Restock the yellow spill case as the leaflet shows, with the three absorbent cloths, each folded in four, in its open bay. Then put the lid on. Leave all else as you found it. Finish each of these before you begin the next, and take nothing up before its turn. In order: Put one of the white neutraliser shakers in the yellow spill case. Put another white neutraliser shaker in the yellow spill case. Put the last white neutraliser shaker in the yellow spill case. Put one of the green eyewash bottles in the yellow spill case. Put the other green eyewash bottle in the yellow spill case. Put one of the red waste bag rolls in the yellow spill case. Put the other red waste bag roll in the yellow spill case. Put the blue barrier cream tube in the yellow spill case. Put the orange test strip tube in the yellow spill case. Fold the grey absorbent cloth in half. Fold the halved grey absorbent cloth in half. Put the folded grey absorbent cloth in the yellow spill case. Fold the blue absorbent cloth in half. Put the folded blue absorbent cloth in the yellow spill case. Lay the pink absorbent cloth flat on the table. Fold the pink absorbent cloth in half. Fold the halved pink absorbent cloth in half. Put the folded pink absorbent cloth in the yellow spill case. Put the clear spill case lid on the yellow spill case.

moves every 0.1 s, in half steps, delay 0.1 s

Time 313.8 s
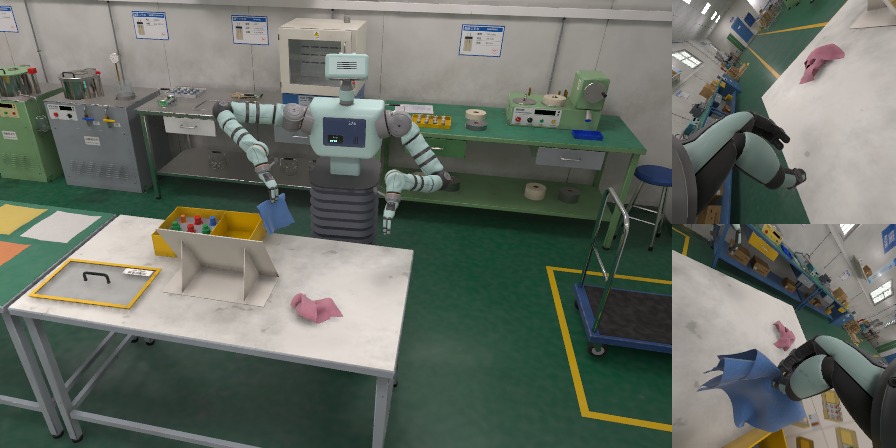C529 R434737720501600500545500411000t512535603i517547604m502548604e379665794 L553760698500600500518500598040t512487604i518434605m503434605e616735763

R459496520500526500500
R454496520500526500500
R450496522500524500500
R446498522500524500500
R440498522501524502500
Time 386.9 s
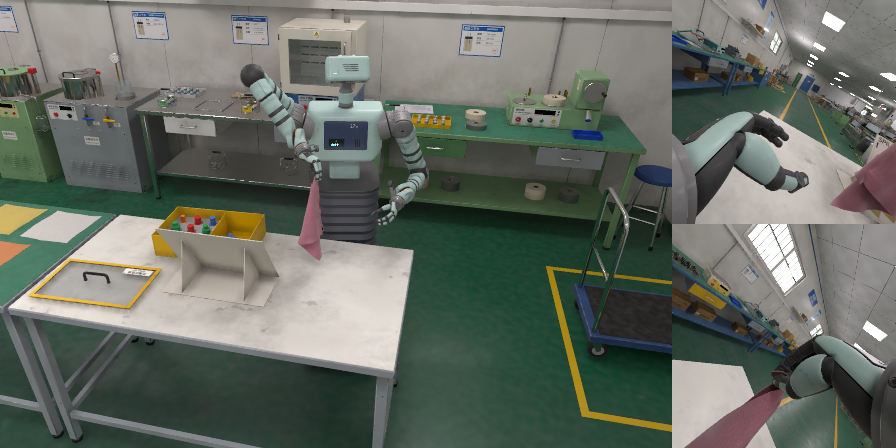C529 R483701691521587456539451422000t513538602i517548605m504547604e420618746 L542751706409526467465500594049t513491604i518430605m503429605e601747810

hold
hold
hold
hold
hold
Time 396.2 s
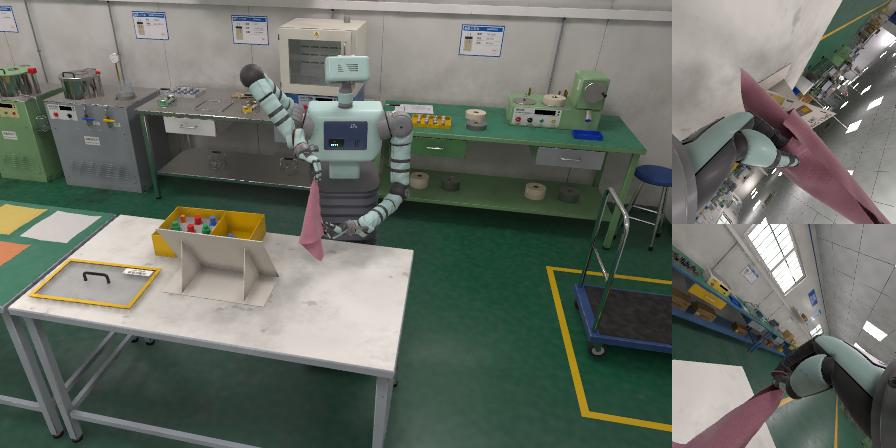C529 R483701691522587456539451422000t513538602i517548605m504547604e420618746 L489754696439427470566432532000t512467606i518457606m503458606e574755776

Lt503471488i497519491
Lm501510495
hold
hold
hold
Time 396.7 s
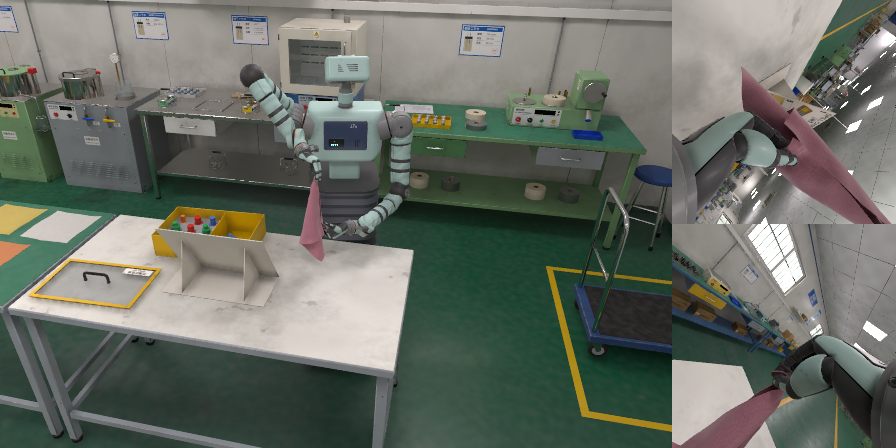C529 R483701691522587456539451422000t513538602i517548605m504547604e420618746 L489754696439427470566432532000t512466606i518458606m503459606e574755776

hold
hold
hold
hold
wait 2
R501498502500498500500 L506498504495498498500
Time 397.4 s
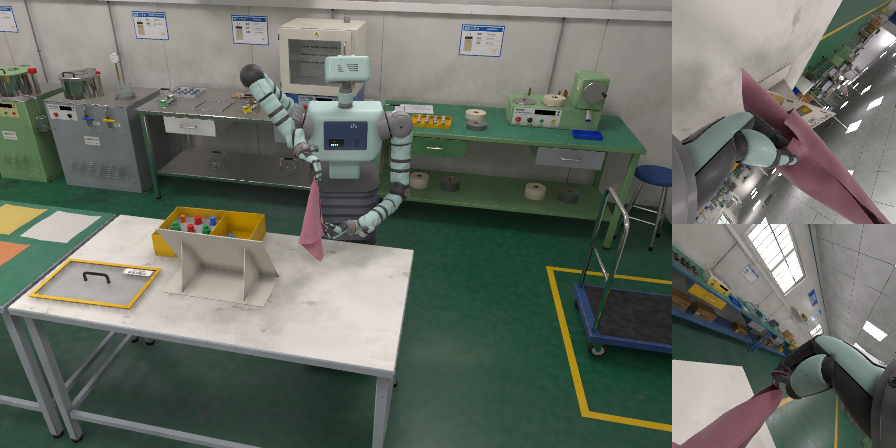C529 R483701691522587456539451422000t513538602i517548605m504547604e420618746 L489754696439427470566432532000t512466606i518458606m504459606e574755776

R500500500500496500500e483514497 L512498503490496494500
R502502499500496500500e477520493 L518496505485496487500
R501504497500494500500e477520493 L522496505481494483500
R500504496500492500500e476522496 L527496505478492482500
R501504497500490500500e477522498 L529494506475492481500
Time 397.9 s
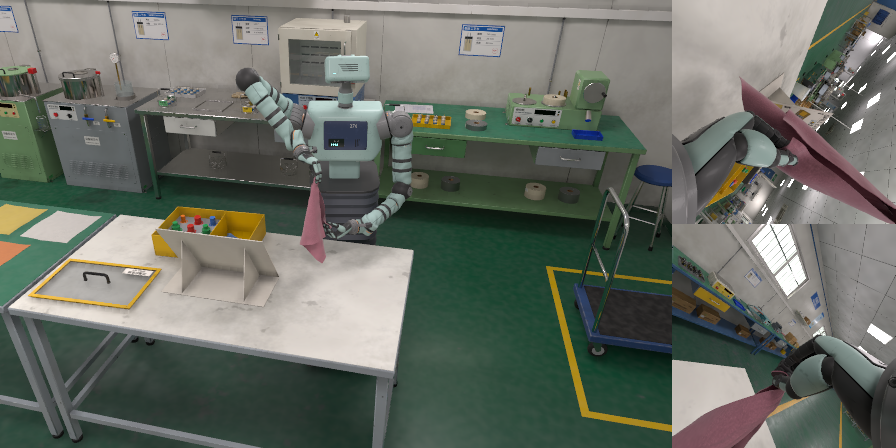C529 R483702690524587458543451424000t513538602i517548605m504547604e415622745 L494754697431431477555430546000t512466606i518458606m504459606e578755778

R501506497500490500500e477522498 L529494506475492481500
R501504497500490500500e479522497 L529492506475490481500
R499504498500490500500e479522497 L528490507474490479500
R499504498499490498500e479522497 L527490505474492479500
R500506496499490498500e480524496 L526492503474492479500
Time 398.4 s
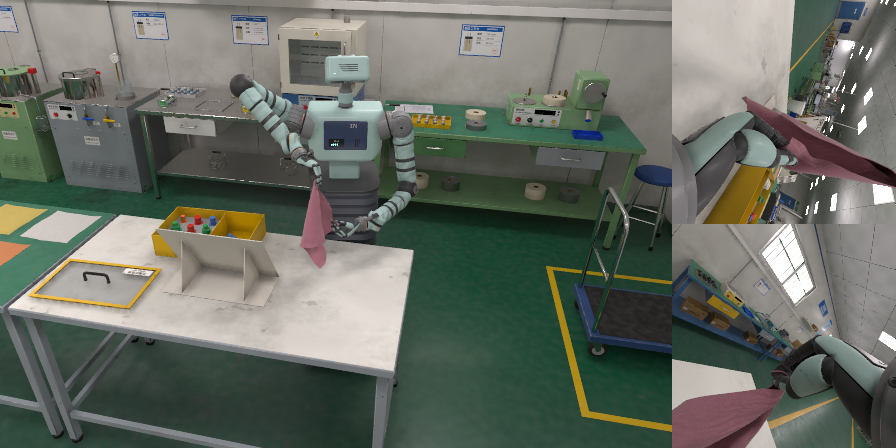C529 R483705688528587460550451429000t513538602i517548605m504547604e409628744 L501753699419442486536434566000t512465606i518458605m504459606e585754781

R500506496500492500500e481524498 L526492503474492479500
R500504496500492500500e482522500 L524488504475492481500
R500504496500490500500e482522500 L524488504475492481500
R501504497500490500500e481524498 L524488504474490479500
R499504498500490500500e483522497 L523488502474490479500e524492504
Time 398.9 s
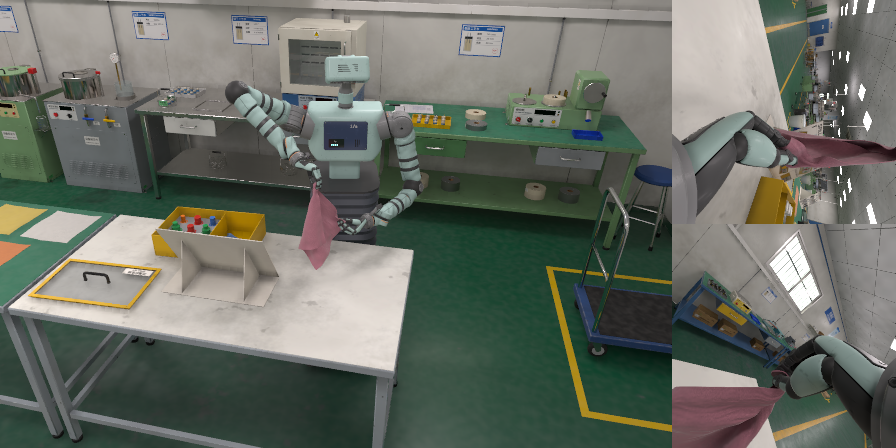C529 R483707687532587463556451433000t513538602i517548605m504547604e404635743 L507751699410458491517447583000t512465606i518458605m504459606e592753783

R498504496500490500500e484522499 L522486500475492481500e522492500
R500506496500490500500e486524498 L522486500474492479500e520496504
R500504496500492500500e486522498 L522486500474492479500e518496505
R501504497498492501500e487522500 L520486499475492481500e517494503
R499504498498492501500e488520499 L518486500476492483500
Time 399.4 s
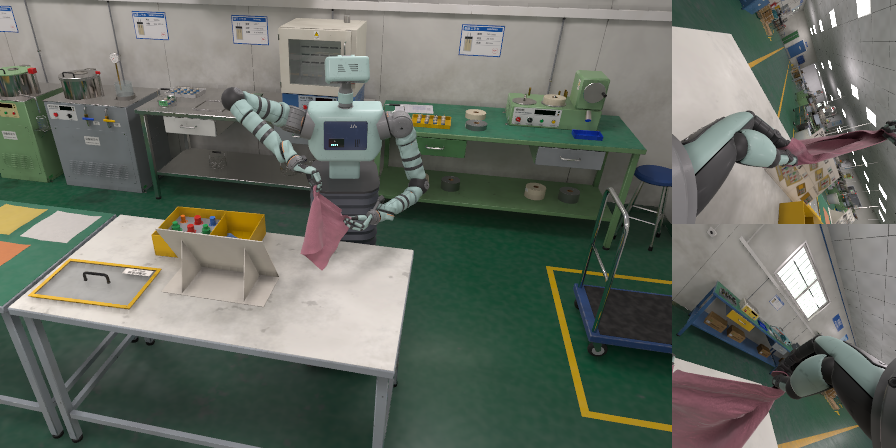C529 R483709685535587466562451438000t513538602i517548605m504547604e400641743 L513749699404475492501466594000t512465606i518458605m504459606e598751784

R499502498500492500500 L513486500479492484500
R499500498500494500500 L511490499485494487500e507496501
R499500498500496500500 L509492500489496492500e495502509
L505494502493498495500e495502507
hold
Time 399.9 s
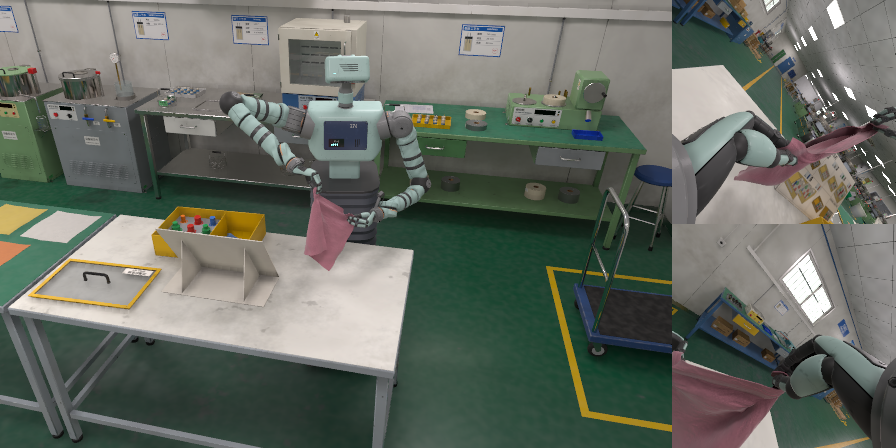C529 R483710684536587468565452441000t513538602i517548605m504547604e398644743 L516747698402484490493480598000t512465606i518458605m504459606e599751785

hold
hold
hold
hold
hold
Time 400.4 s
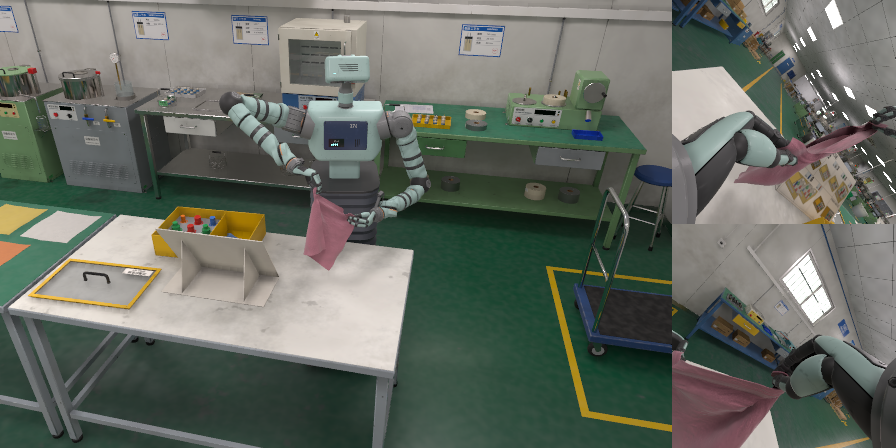C529 R483710684536587468565451441000t513538602i517548605m504547604e398644743 L516747698402484490493480598000t512465606i518458605m504459606e599751785

hold
hold
hold
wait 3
R501498502500498500500 L504494503496498497500
R501500502500496500500 L507492501492498493500
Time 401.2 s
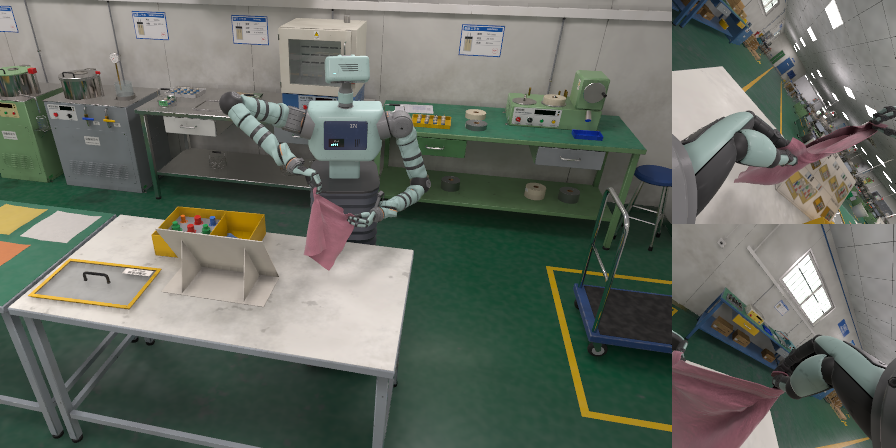C529 R483711684536587468565452442000t513538602i517548605m504547604e398644743 L516747698402485489492481598000t512465606i518458605m504459606e599751785

R500500500498494501500 L509492500488496488500
R499502498498494501500 L512490497482494486500
R501502497500492500500 L513486496479492484500
R500504496500492500500 L514486498478492482500
R498504496500492500500 L514486498478492482500
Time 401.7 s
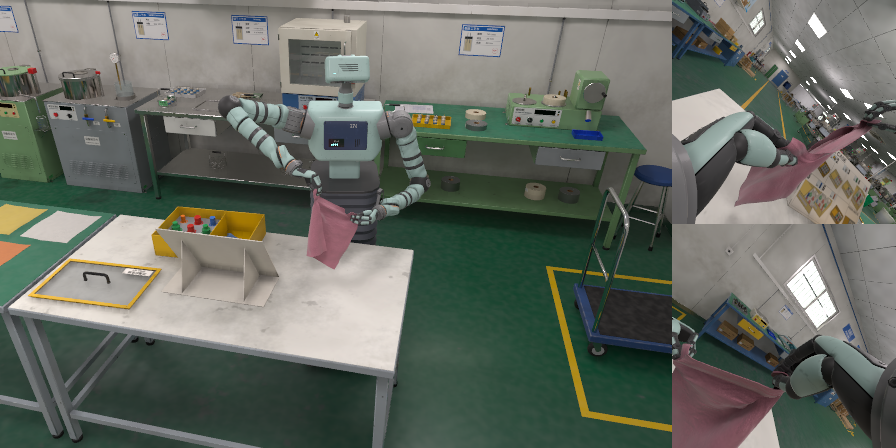C529 R483712683538587470569451446000t513538602i517548605m504547604e396649742 L519745697401497485485499599000t512465606i518458605m504459606e599751787

R499504498500492500500 L512486497478492482500
R501504497500492500500i499482492 L513484494478494482500
R500502496498492501500 L513484494478498482500
R501504497498490501500t503522488 L511484495480506485500
R501504497500492500500t503523488m500491496 L510486493481514487500
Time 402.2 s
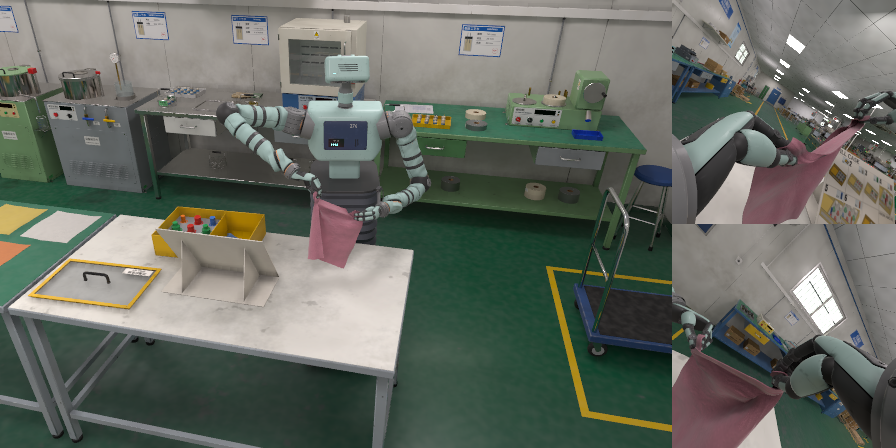C529 R482714682540587473573451452000t514537602i520547605m504547605e394656742 L522742695402511482485522596000t512465606i518458605m504459606e604748784

R500504496501492502500 L513486489482514486500
R500504496500492500500 L518488487484514485500
R499504498500492500500m499490495 L514486489482516486500
R499504498498492501500t503524487 L513484489482514486500
R500504500500492500500 L511484490482514486500
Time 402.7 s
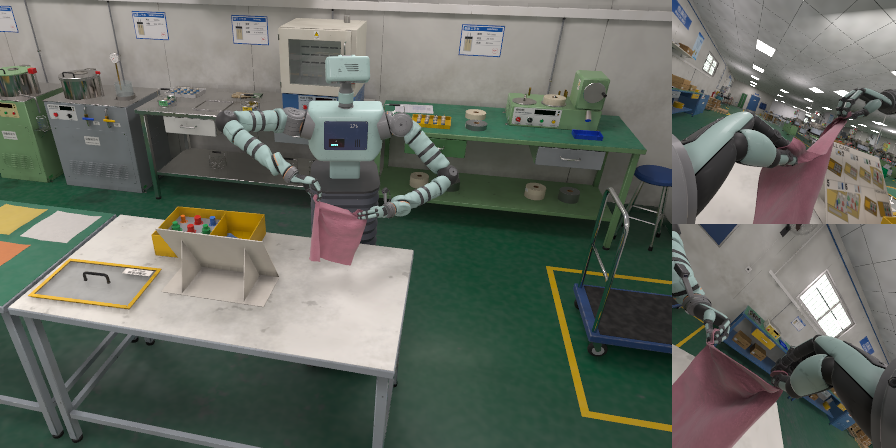C529 R483716680542588477577452458000t513538603i521546605m503548605e392663741 L525740691403522493502539592000t512465606i518458605m504459606e625724758

R499504498500492500500 L510484489484516485500
R499504498500490500500 L510484489484516485500
R500504496500490500500 L510484489482516486500
R500504496499492498500 L509484487482516486500
R498502496499492498500 L508484485481514484500
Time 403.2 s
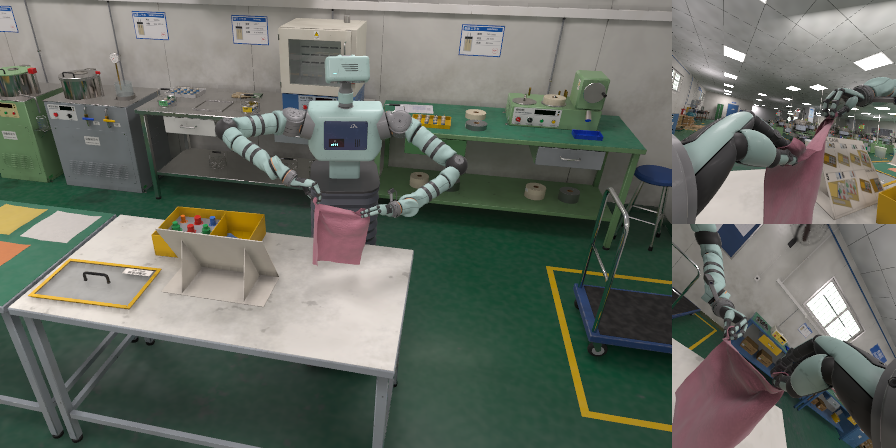C529 R482718679544588481580452464000t512538603i521545605m503548605e392671740 L528736688406534502521551583000t512465605i518458605m504459606e628707745

R499502498500492500500 L507484488483514484500
R499504498500492500500 L507482488484514485500
R499504498500492500500 L506482486482516486500
R501504497500492500500 L506482484482516486500
R500504496498492501500 L506482484482514486500
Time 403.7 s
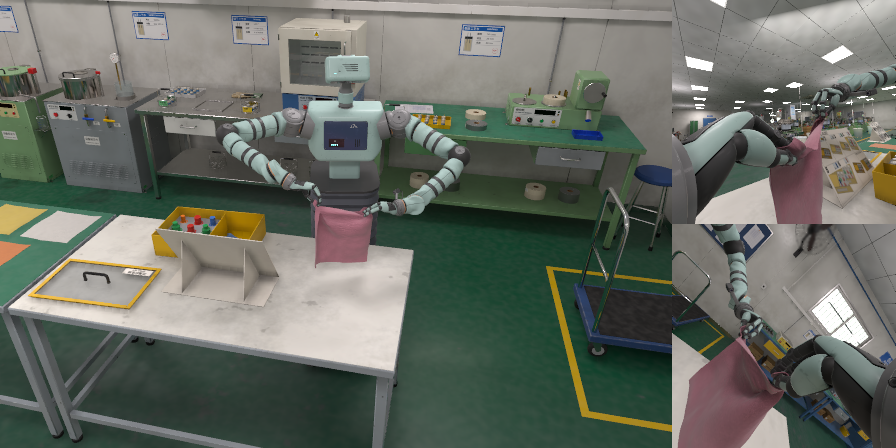C529 R482720677545588485583452471000t512538603i521545605m503548605e392676739 L530733683412548508539560570000t512465605i518458605m504459606e627694737

R498504496498492501500 L506482484482514486500
R499504498500492500500 L504480485484514485500
R499504498500492500500 L504480485484514485500
R498504496500492500500 L503480483481516484500
R499504498500492500500 L501480484481516484500
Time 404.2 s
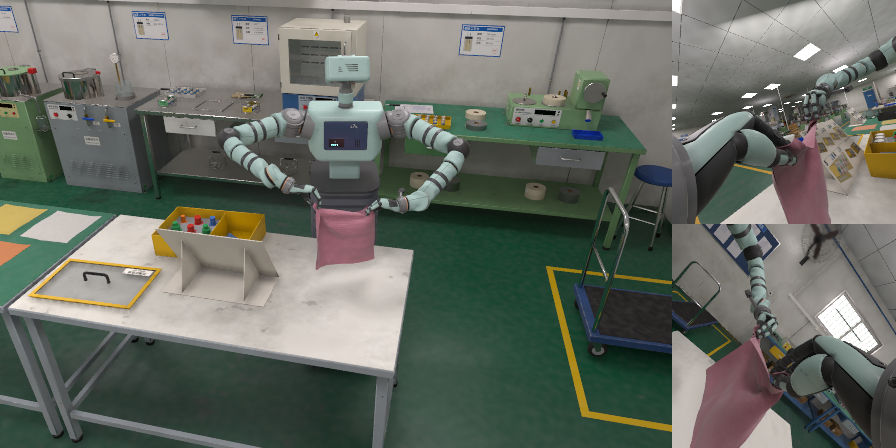C529 R482722676546588488585452478000t512538603i521545605m503548605e394679737 L532729678421561511557564552000t512465605i518458605m504459606e623684731

R499504498500492500500 L501480484482514486500
R498504496500492500500 L501480484482514486500
R500504496500492500500 L499482485482514486500
R501504497498492501500 L499484485482514486500
R499504498498492501500 L499490489482514486500
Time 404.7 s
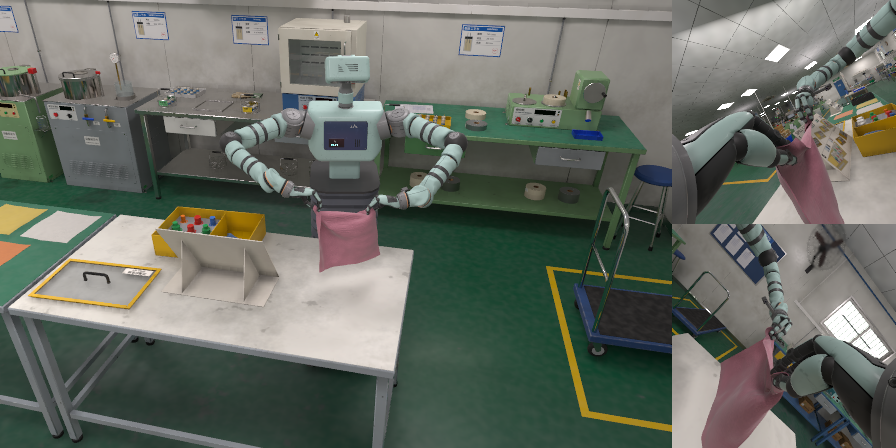C529 R482724675547588492586452485000t512538603i521545605m503548605e396682735 L532725673432572510571562533000t512465605i518458605m504458606e618676726

R499504498500492500500 L498498496484514485500
R498504496501492502500 L497502499484514485500
R498502496501492502500 L499502498482514486500
R501502497500492500500 L499502498482516486500
R501504497500492500500 L499504498482514486500
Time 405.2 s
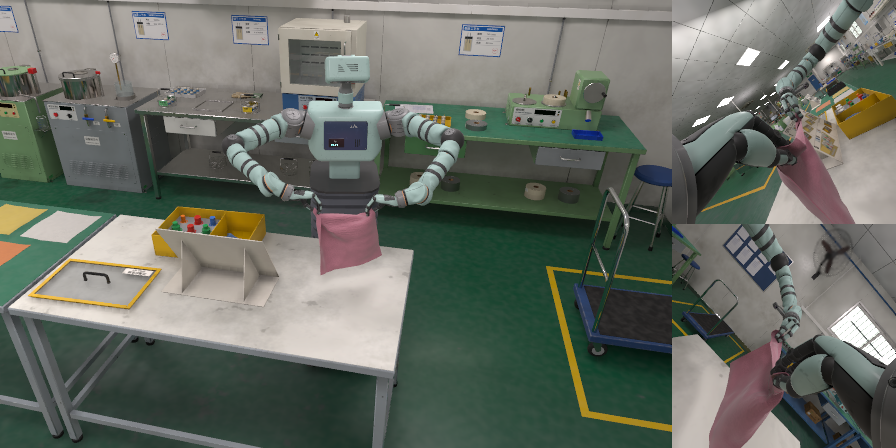C529 R482726673547588496588452492000t511538603i521544604m503548605e399684732 L532727672443582507582556512000t511464605i518458605m504458606e613672723

R499504498500492500500 L500502500484512485500
R499502498498492501500 L498502501485512487500
R499502498 L498500501489510490500
R500500500500496500500 L500498500493506495500
L501498502496502497500
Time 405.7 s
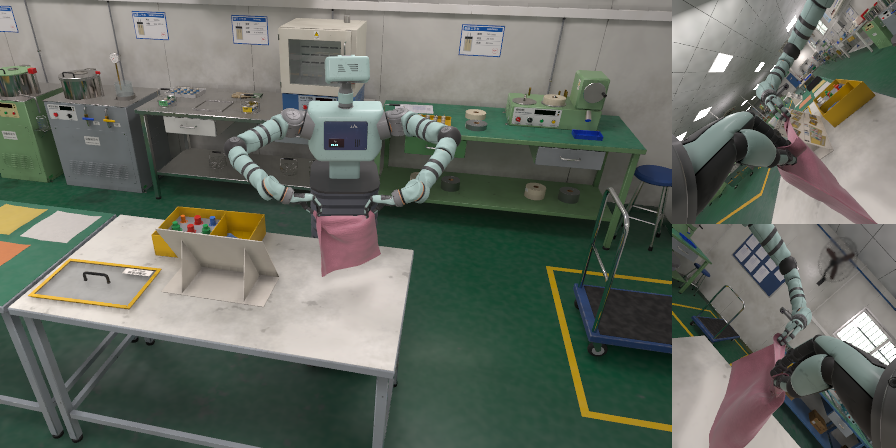C529 R482728672548588498588452497000t511538603i520544604m503548605e401686730 L532728671452588502588548498000t511464605i518458605m504458606e610670721

hold
hold
hold
hold
hold
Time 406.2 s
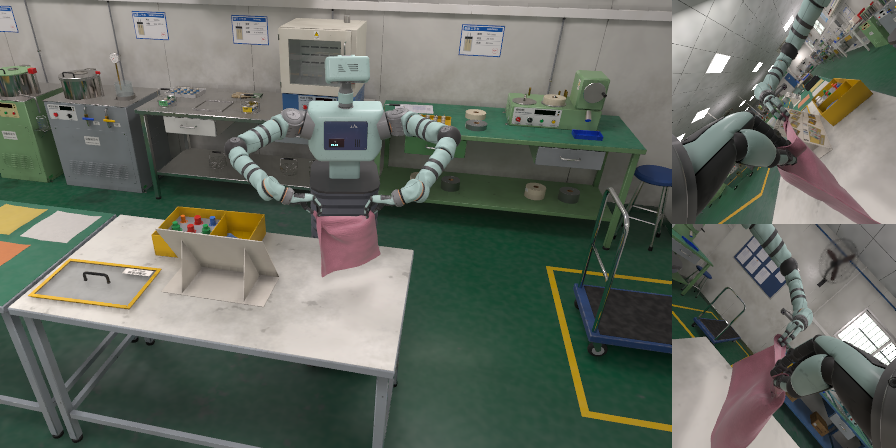C529 R482728672548588499588452497000t511538603i520544604m503548605e401686730 L532728671453588501588547498000t511464605i518458605m504458606e610669721

hold
hold
R500504500 L502504499
R500514496 L502512495
R500522491 L500522491500502500500
R498528492499502503500 L502530490
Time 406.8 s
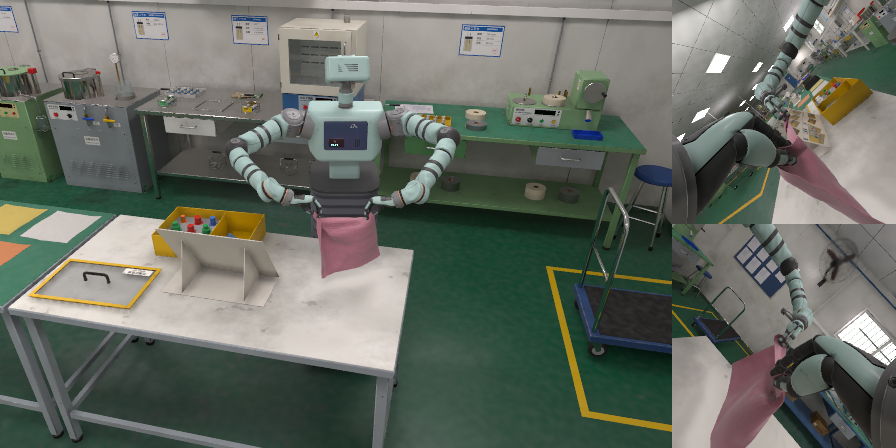C529 R482730671548588499588452497000t511538603i520544604m503548605e403688729 L532730669453588502588547497000t511464605i518458605m504458606e608672720

R499534498 L503534496
R501538506 L503536505497500499500
R500536518 L502534519
R501534530 L502534532
R500532538 L502532537
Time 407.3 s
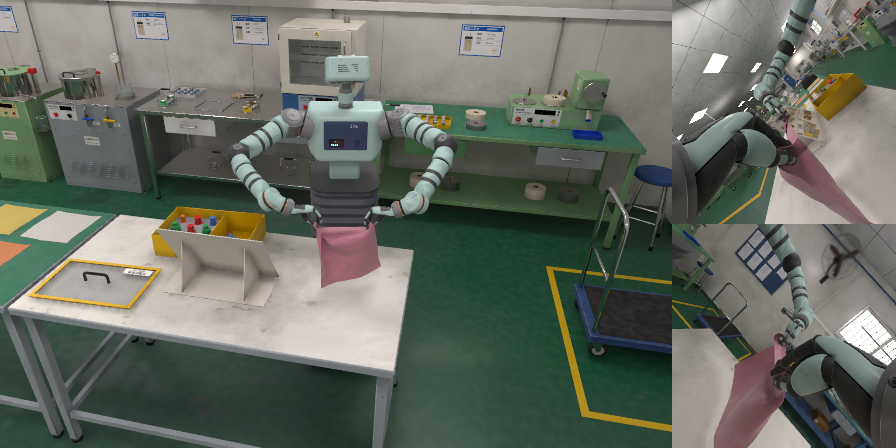C529 R482741672547588498588453497000t511538603i520544604m503548605e402693730 L532741671453588501588547496000t511464605i518458605m504458606e609679720

R500530538 L503530539
R500528538 L503528539
R501526539 L503526539
R501526539 L503524539
R502524541 L504524540
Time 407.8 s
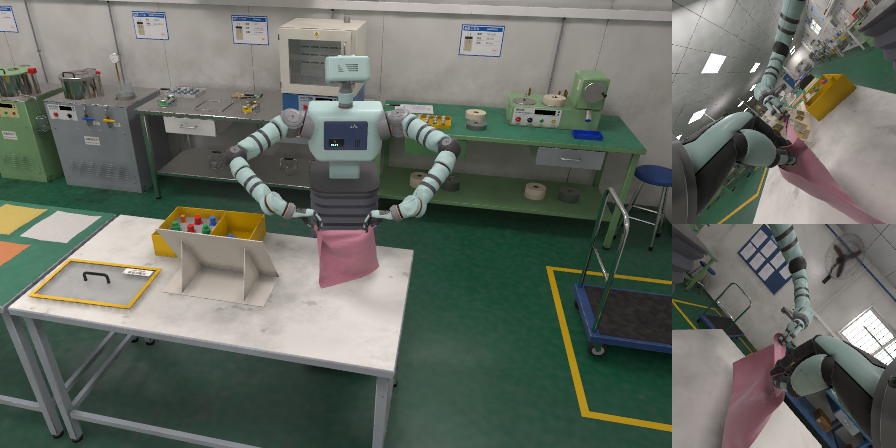C529 R482750682547588498588453497000t511538603i520544604m503548605e399697736 L532750681453588501588547496000t511464605i518458605m504458606e613683723

R502524541 L504526540
R501526539 L503526539
R500528538501500502500 L502526537
R502528537 L502528537501500497500
R501528535501500502500 L504530536
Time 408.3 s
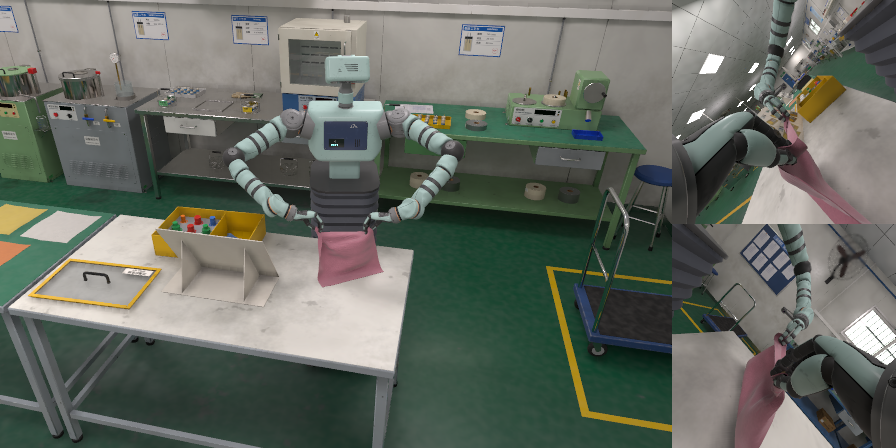C529 R482758693546589498589454496000t511538603i520544604m503548605e396701740 L533758691453588501588547496000t511464605i518458605m504458606e617688726

R501530535 L504530536501500497500
R501530535499498503500 L501530535
R501530535 L503530534499500498500
R501532535501500502500 L503530534498500496500
R501532535502500504500 L503530534
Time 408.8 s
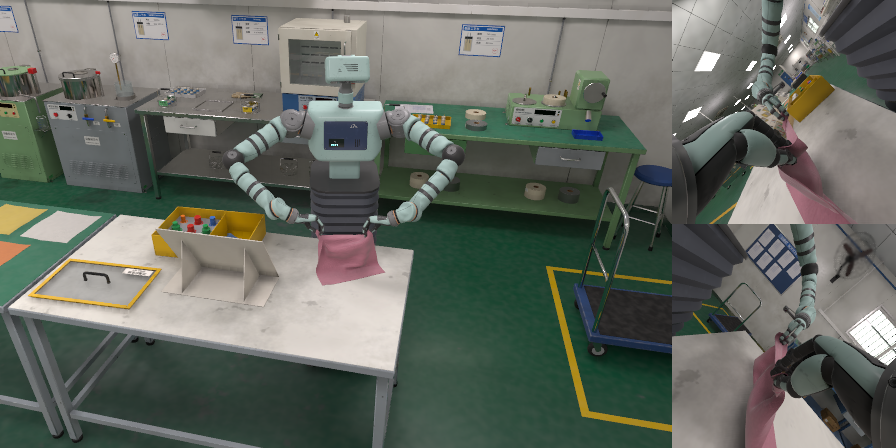C529 R483767702545589498589455497000t511538603i520544604m503548605e395705744 L533767700455589501589545497000t511464605i518458605m504458607e619693729

R501530535500500504500 L501532535500500496500
R500530533500500504500 L502532532
R500532533500500504500 L502532532500500496500
R502532532500500504500 L502532532500500496500
R500532533500500504500 L502532532499500494500
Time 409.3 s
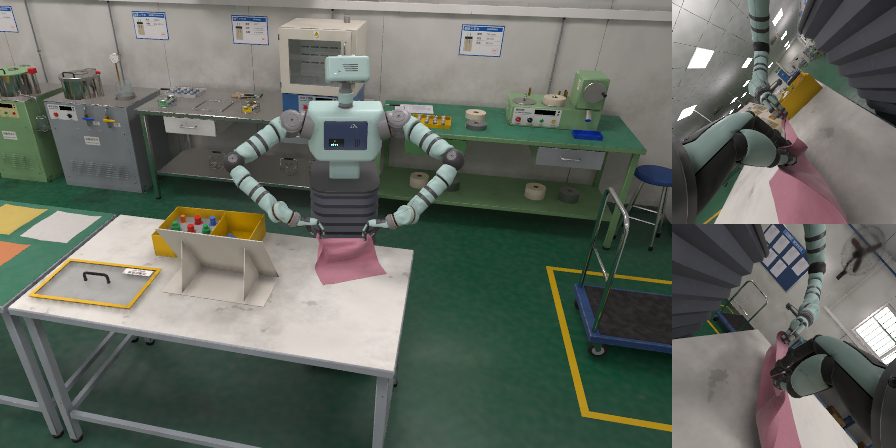C529 R483777711541591499591459497000t511538603i520544604m502548605e394709747 L533777709458591502591542497000t511464605i518458605m504458607e620699732

R499532531500500504500 L502534532
R499534531501500506500 L504534531500500496500
R502534532501500506500 L504532531499500494500
R502532532500500504500 L502532532
R499534531500500504500 L502534532498500496500
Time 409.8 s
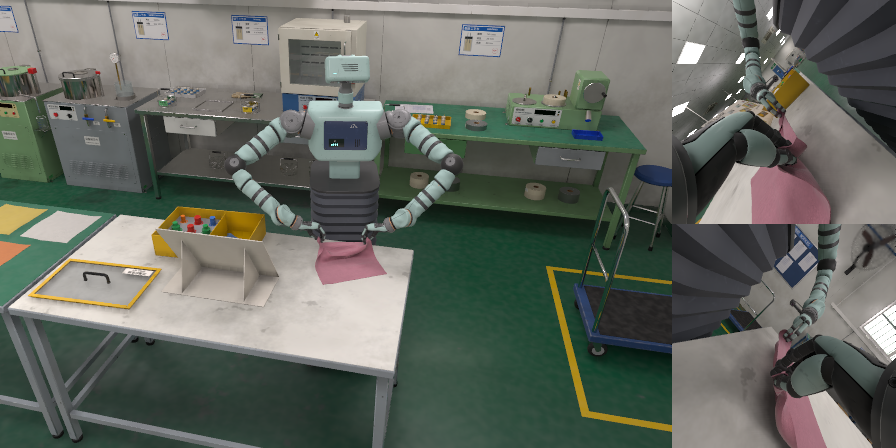C529 R484787720538593499593462497000t511539602i520544604m502548605e395714750 L534787718462593501593538497000t511464605i518458605m503457607e620706735

R499534531498500505500 L502534532499500494500
R500532533500500504500 L502532532499500494500
R499526531501500506500 L501526530499500494500
R500518529499500507500 L503518530499500494500
R501512524501500506500 L504512522499500494500
